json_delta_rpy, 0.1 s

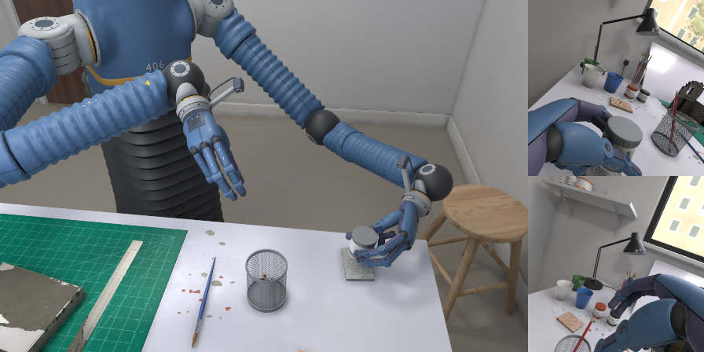R 748 -135 242, 55 15 -82, 73 -56 38, 72, tips 15 -2 143, 24 85 142, 6 85 142, -9 31 70. L 880 77 61, -47 -80 -37, -86 50 0, 44, tips 14 -18 146, 24 -76 143, 6 -79 143, -10 -36 58. Camera 1271 -468 735, -63 48 -61, 61 79 -1

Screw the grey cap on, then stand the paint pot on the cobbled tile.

{"left": {"position": {"x": -0.3, "y": 0.0, "z": -4.0}, "rotation": {"roll": -0.2, "pitch": -0.6, "yaw": 0.0}, "grip": 0.25}}
